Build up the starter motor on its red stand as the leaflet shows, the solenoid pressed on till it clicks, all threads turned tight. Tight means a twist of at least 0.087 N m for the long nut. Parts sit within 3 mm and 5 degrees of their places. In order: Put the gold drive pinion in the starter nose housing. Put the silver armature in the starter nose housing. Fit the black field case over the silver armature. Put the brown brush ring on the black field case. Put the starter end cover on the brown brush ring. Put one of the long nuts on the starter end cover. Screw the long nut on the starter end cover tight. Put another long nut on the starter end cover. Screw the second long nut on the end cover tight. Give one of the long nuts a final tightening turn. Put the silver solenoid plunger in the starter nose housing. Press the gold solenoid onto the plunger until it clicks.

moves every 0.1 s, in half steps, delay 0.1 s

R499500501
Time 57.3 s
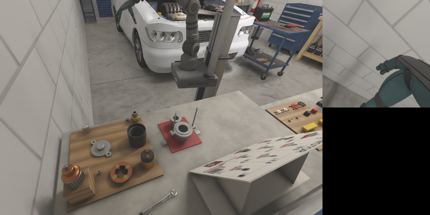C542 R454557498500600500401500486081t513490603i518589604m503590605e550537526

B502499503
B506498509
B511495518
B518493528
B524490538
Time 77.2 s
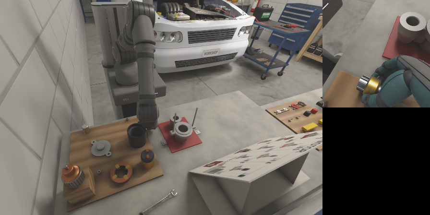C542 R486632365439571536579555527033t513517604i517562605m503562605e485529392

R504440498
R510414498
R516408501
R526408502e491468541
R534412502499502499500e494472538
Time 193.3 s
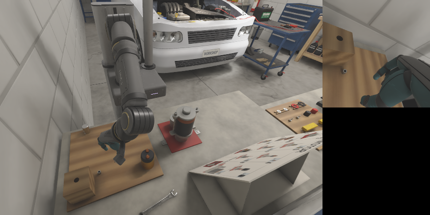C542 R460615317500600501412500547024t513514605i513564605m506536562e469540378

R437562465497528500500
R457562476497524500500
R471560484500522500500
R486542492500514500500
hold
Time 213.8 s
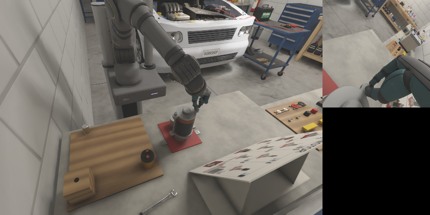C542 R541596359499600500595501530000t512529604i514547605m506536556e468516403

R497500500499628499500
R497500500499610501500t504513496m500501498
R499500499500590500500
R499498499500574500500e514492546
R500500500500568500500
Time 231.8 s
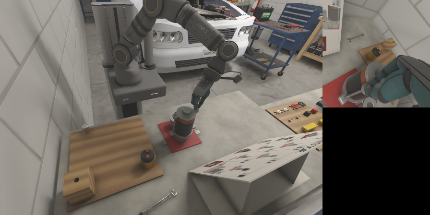C542 R540596359501600500406500467000t512530604i513548605m506537553e502527417

R500500500500624500500
R500500500501604501500
R499498499501578501500
R499498499
R499498499500518500500
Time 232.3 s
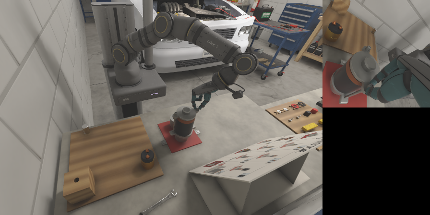C542 R540596359500600500404500529000t513530604i513548606m506537553e509539406

hold
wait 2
Rt501507498i501492498m500501500
R499500499501496499500t500501500i500499500m500501500
R499498499501474499500t500499500i500501500m500499500
R499498499500448500500t500498500m500499500
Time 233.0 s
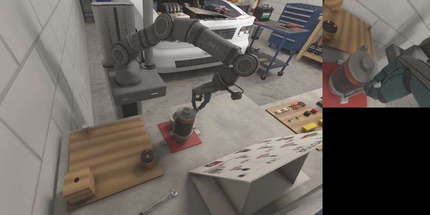C542 R540596359500600500404500529001t512529605i513549606m506538553e509539407

R497498500500414500500t500498500i500501500
R497498500500390500500t500497500i500502500
R497498500500374500500t500497500i499503499
R499496499500370500500t500498500
R499498499500368500500i499503500m500500501
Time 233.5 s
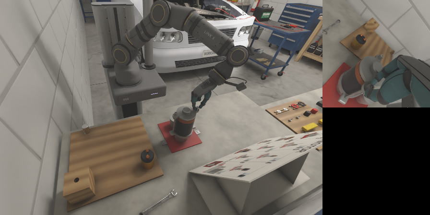C542 R540596359500600500409500458005t512526605i513552605m506537553e501525418

R499498499499368499500i500501500m500498503
R499500499499368499500m500500506
R500500500500368500500
R499500499500368500500m500500503
R499500499501372499500m500500502
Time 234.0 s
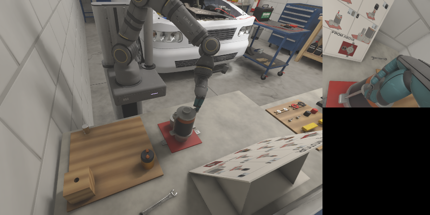C542 R540596359499600500488500401006t512526605i513553605m506536559e481513424

R499500499501390499500m500500502
R499498499501410499500
R500498497500426497500m500500502
R500498497499432499500
R498498496499432499500m499501501e482500478
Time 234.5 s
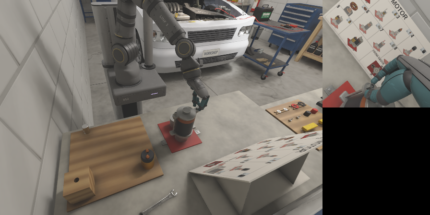C542 R540596359500600501559501419006t512526605i513553605m506536561e472510424

R498500496500432500500
R498498496500430500500m500501501
R501498499501424499500e486508454
R503498500501404499500
R501498499500384497500
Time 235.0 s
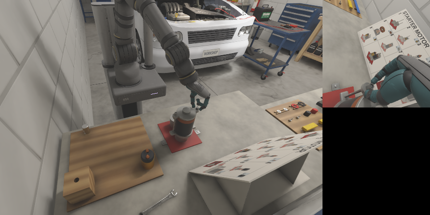C542 R540596359499600500592501461007t512526605i513553605m506537562e469512415

R500498497500370497500
R499498499500368497500
R497500497501368499500
R499500499501368499500
R496502499500368500500
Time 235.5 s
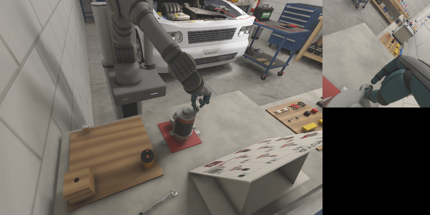C542 R541596359500600500584500554007t512525605i513553605m506537563e471523394

R497500500500368500500
R497500500499368501500
R497500500501374501500
R497502500500394503500
R499500501501420501500
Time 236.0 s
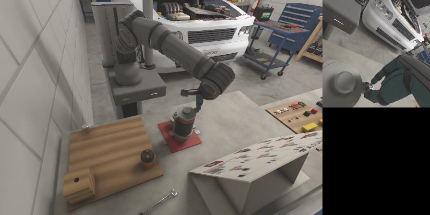C542 R540596359501600500501500600007t512525605i513553605m506537563e486540383

R499500501499454501500
hold
hold
R499498499500498500500
hold
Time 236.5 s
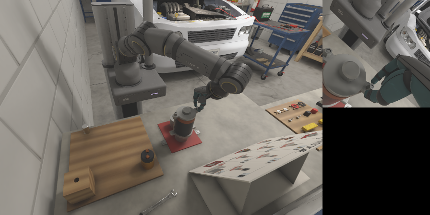C542 R540596359500600500473500596007t512525605i513553605m506537563e490543383

hold
hold
Rt500504500i500496500
R499498501500502500500t500505500i500495500
Rt500505500
R499498499500506500500t500505500i500495500
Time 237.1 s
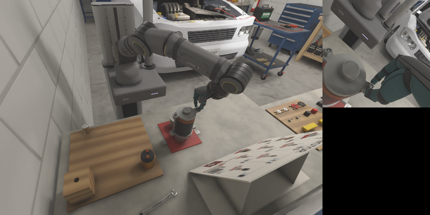C542 R540596359500600500473500596002t512529605i513550606m506537563e490543383

R499500499500526500500t500501500i500497500
R499500499500552500500t501506498i501494498m500500499
R499500499499584499500t501510496i502490496m500500497
R499498499500608500500t502513495i502488495
R499498499500622500500m500500497
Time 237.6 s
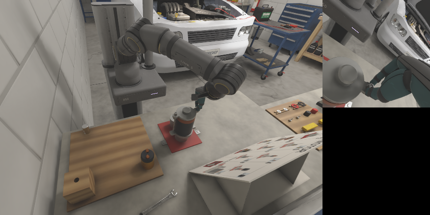C542 R541596359500600499517501599000t512530604i514548605m506537560e482536384

R499498499501628499500m500500497
R499498499501630499500
R499498499500630500500m500500497
R499498499500630500500
R497498500500628500500
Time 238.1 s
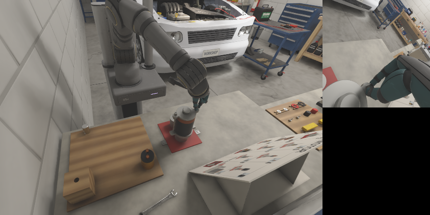C542 R541596359499600500587500549000t512530604i513548605m506537557e469519398

R497500500499628499500m500500498
R499500499500626500500
R499500499499608501500
R499498499499588501500m500500498
R500500500499574501500
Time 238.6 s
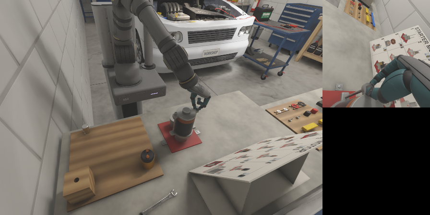C542 R540597359499600501592501460000t512531604i513548605m506537555e469511417

R499500501500570500500e517494540
R499498501499570499500
R500498500499568499500
R499498499500568500500e523502519
R499500499500580500500
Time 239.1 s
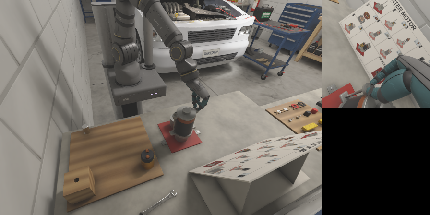C542 R540597359500600501559500419000t512531604i513548605m506537553e472510423

R499498499499600501500
R500498497497620503500
R500498497497628503500
R500498497497630503500
R499498499499630501500e599550488
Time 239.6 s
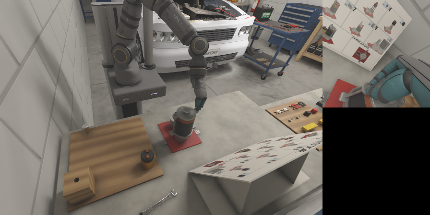C542 R540596359501600500473501404000t512530604i513548605m506537553e486515424

R499498499500632503500
R500500500501632501500
R500500500501620501500
R499500501501600501500t504512496m500501500
R499500501501570501500
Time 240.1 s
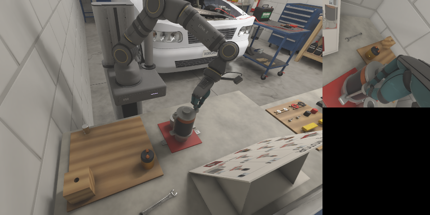C542 R540596359501600499409500458000t511530604i513548605m506537553e504528418

R500500500501538501500
hold
hold
hold
Rt503509497i501492497
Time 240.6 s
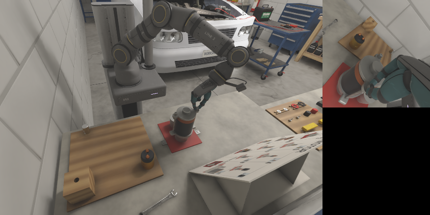C542 R540597359500600500402500480000t512530604i513548605m506538553e507532415

R499498499501502499500t501503499i500497499
Rt500499500i500501500
R499496499t500498500
R499486499t500498500i500501500
R497472500t500498500i500502500
R497464500t500494500i499506499m500500501
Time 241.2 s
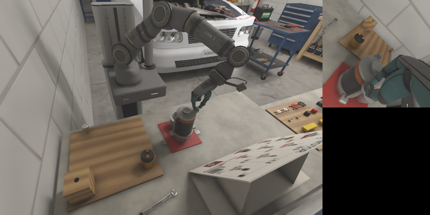C542 R540595359500600500402500481003t512528604i513550606m506538553e506531415

R497466500t501493500i500507500m500501503
R499476499m500499504
Ri500503500m499499507
hold
Rm500499504
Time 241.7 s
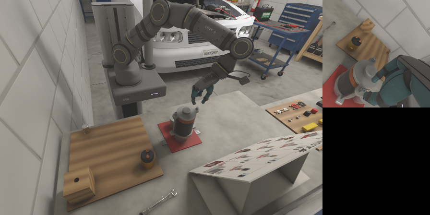C542 R540590359500600500402500481013t512521604i513557605m505537559e505530415

Rm500500502
hold
Rt500497501i499505501
Rt500487502i499515502
Rt500477501i500524500m500500501
Rt501473499i501525498
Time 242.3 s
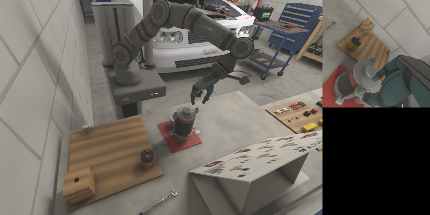C542 R540590359500600500402500481025t512514606i512567607m505537562e505530415

Rt501479497i501517497
hold
hold
hold
R499500499500492500500t500502501i500498501
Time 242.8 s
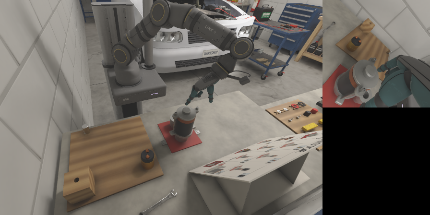C542 R540590359500600500402500481061t513489603i513588604m505537562e505530415

R499500499500482500500t500508501i500493501
R499500499500464500500t500511498i500489496
R497500500500450500500t500512494i500488491
R496502499500430500500i500491489
R497502497500416500500i500492488
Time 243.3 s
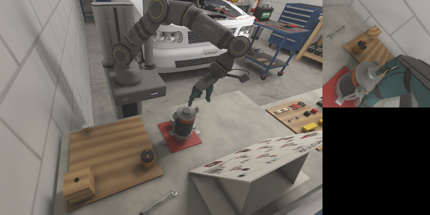C542 R540590359500600500409500459039t514503602i513574600m505537562e501525419

R497504497500400500500t496498492i500490494
R499504499500390500500i501490497
R499504499500382500500t498499488i501490500
R499504499500378497500t500506492i501495500
R497504497500378497500t501510495i501494500
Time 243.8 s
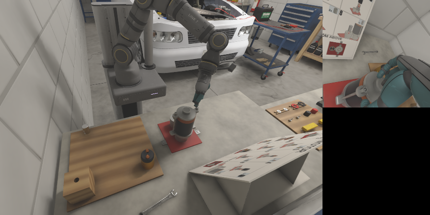C542 R540591358499600500475500403027t513508593i514559592m505537562e484514425

R499504499501382499500t501510497
R499502499500392500500t501508499
R500502497501402499500t501507499i500498499
R500502497500414497500t500507498i501490496m500500498
R498502496499428499500t500499500i500500499m500499500
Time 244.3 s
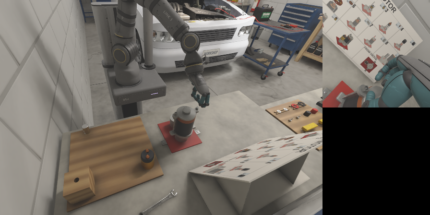C542 R540593359499600501548501412013t514520591i515555592m505537562e471510425

R498500496499446499500t500502500m500500501
R500502497499464499500i499505502m500500501
R500512497500480500500
R499528499
R499538499
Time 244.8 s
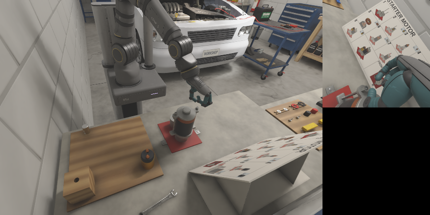C542 R540595358500600500574500432010t514524590i514555592m505536562e471510423

R499540499
R499528499
hold
hold
R500500500
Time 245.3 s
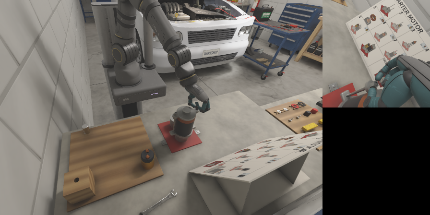C542 R540600358500600500574500432010t514524590i514555592m505536562e473511422

hold
Rt500502500i500498500
Rt501504500i501495500
hold
Rt500503500i500495500
Rt500502500i500495500
Ri501495500
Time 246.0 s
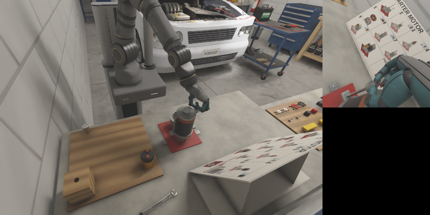C542 R540600358500600500574500432003t515527590i515550592m505536562e473511422

Rt500497500i501495500
R499500499500502500500t501506496i502492495m500500499
R499500499500504500500t502516490i503484488m500500497
R497500500500520500500t503524484i505478480
R496500502500540500500t503522485m500500497
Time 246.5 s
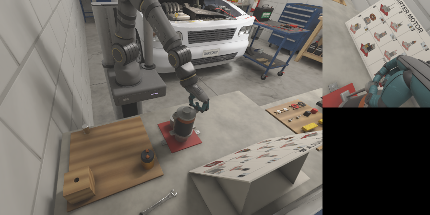C542 R540600358500600500571500430001t515529589i516547592m505537560e474511422

R496500502500556500500t503524484i505476479m500500497
R496500502500566500500
R497498500500572500500m500500497
R497498500500574500500e545510528
R497498500497572500500
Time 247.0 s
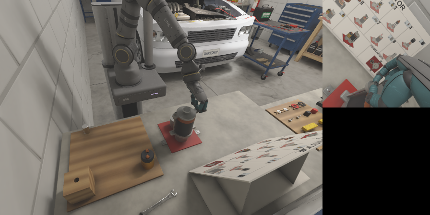C542 R540600358500600501530501405000t515529590i516547593m505537556e480512427

R497498500497566500500m500500498
R499498501500562500500
R499498501500558500500
R499498501500558500500i506476477m500501498
R499498501500556500500
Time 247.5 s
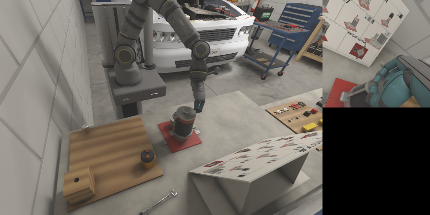C542 R540600359500600499479499402000t514529590i516547593m505537553e490516431

R499498501501546499500
R499498501501528499500
hold
hold
hold
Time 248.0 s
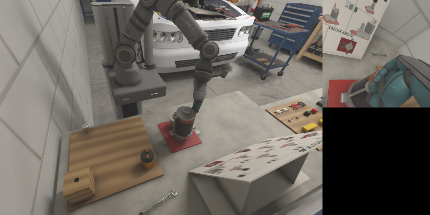C542 R540600359500600500462500407000t514529590i516547593m505538553e495519432

Rt502513492i503485490
Rt500500501i500499500
Rt500499500i500501500
Rt500498500i500502500
Rt500498499i500502499
R499496499500498500500t500497499i500502499
R497476497500488500500t500494500i499508498m500499504
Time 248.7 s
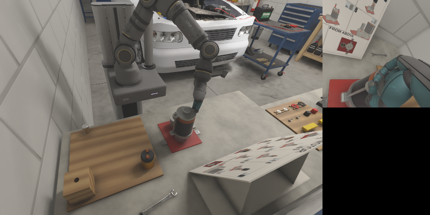C542 R540600359500600500463500407004t514527590i515550593m505538553e494518432

R496454493500474500500t500496501i499507499m500500505
R490446482500452500500i499504499m500500505
R485454467500432500500m500500505
R477470454500418500500m500500505
R476484447501412501500t500501500i500499500
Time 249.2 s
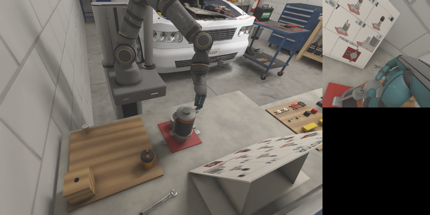C542 R538591354500600500500500400011t514523591i514556592m505537560e482512429

R470492450500416500500m500500502
R466496454500420500500
R459498470499424499500
R453498486500426500500
R449498499499426499500
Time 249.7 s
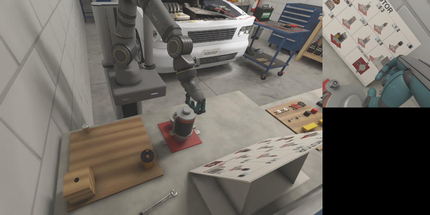C542 R529590346499600501561501421010t514524591i514555592m505537562e471510424

R447502510500422500500
R447508516499416499500
R455520516500414497500
R466532512500418497500
R480546506500440497500
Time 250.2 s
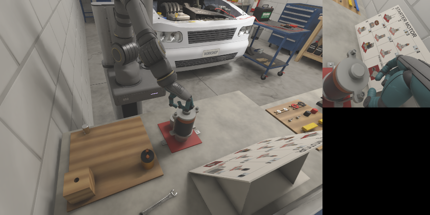C542 R520593349500600500594500465010t514524591i514555592m505537562e469511420

R489550503500464500500
R496538502500484500500
hold
R499506499
hold
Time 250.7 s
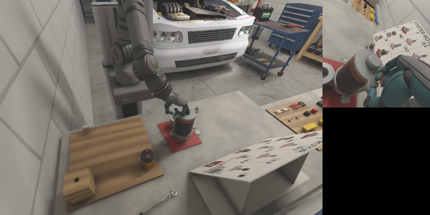C542 R518600350500600500598500481010t514524591i514555592m505537562e472512415

hold
Rt500502500i500497500
Rt501504500i501495500
Ri501495500
Ri500495500
Rt500502500i500495500
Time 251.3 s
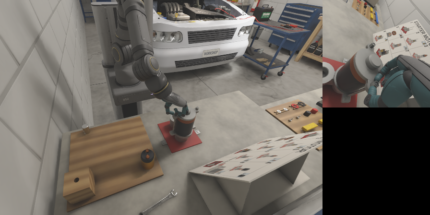C542 R518600350500600500598500481004t515527591i515550592m505537562e472512415

Ri501495500
R500500500500502500500t499498499i500499499
R499500499500506500500t501507495i502491494m500500499
R499500499500526500500t502517488i504483487m500500497
R497498500500548500500t503523484i505478482
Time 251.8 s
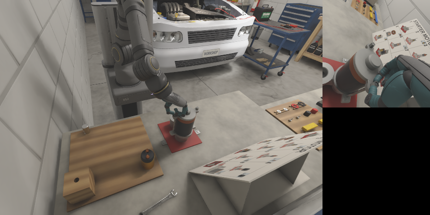C542 R519600350500600500596500472001t515529589i516547591m505537560e472512416

R497498500500570500500t503522485m500500497
R496498502501580501500t504524484i506477481m500500497
R496500502501582501500
R496500502500570500500i506476480m500500497
R496500502499558499500t503523483
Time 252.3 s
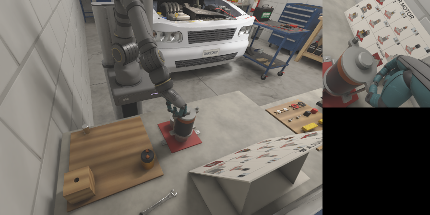C542 R518600350499600501570501428000t515530590i515548592m505537556e467510424

R497500500500550500500
R499500501500548500500i506476479m500500498
R499500501500550500500
R499500501500556500500
R497498500500564500500m500501499
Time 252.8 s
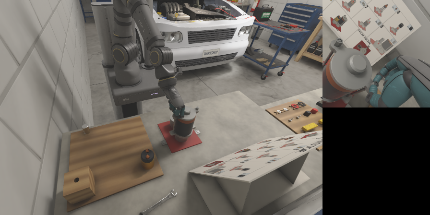C542 R518600350500600501538501407000t515530590i515548592m506537554e467509425

R497498500499566501500
R497498500499564501500
R499498501499560501500
R499498501500558500500
R499498501500558500500
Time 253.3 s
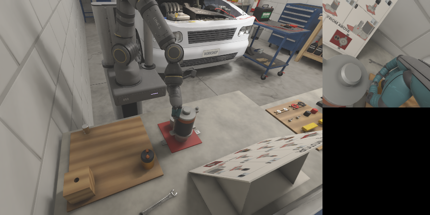C542 R518600350500600500492500400001t514530591i516547592m505538553e472510425

R499498501500556500500
R499498501500540500500
hold
hold
hold
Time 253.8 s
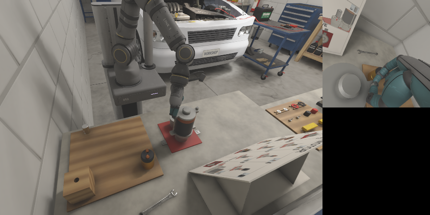C542 R518600350500600500466500406001t514530591i516548593m505538553e477512424

R499498501500514500500
R499498501500528500500
R499498501501538501500
R499498501501538501500
R497498503500526500500
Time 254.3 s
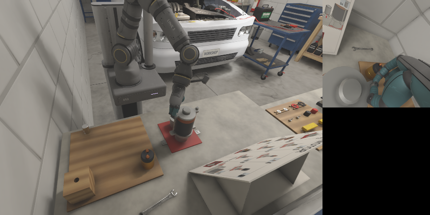C542 R518600350500600500449500414001t512530591i516548593m505538553e482513423

R497498503500514500500
Rt507523482i506476477
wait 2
Rt504513492i503485490
Rt499500500i500499500
Rt500499500i500501500
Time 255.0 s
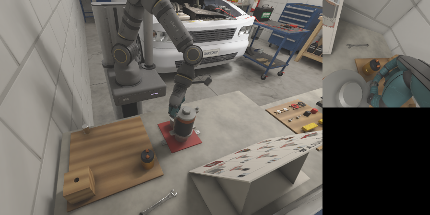C542 R518600350500600500444499417001t513529591i515548593m505538553e483514422

Rt500498500i500502500
Rt500498500i500502500
R499500499t500497500i500502500
Rt501494500i499507499m500499503
Rt502496500i499507498m500500505
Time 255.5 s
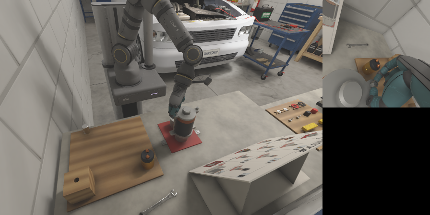C542 R518600351500600500444500417007t512525591i515552593m505538554e483514423

Ri499504499m500500505
Ri500500499m500500505
Rm500499504
Rm500499504
hold
